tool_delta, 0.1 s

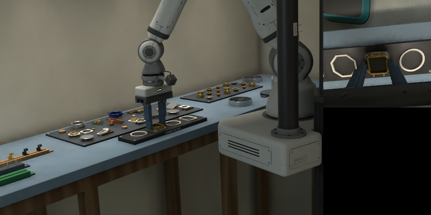R -45 431 1580, 0 100 0, -73 0 -69, 43. Camera 454, -2 23 97, 100 6 0

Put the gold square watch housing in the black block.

R500500500500500500498
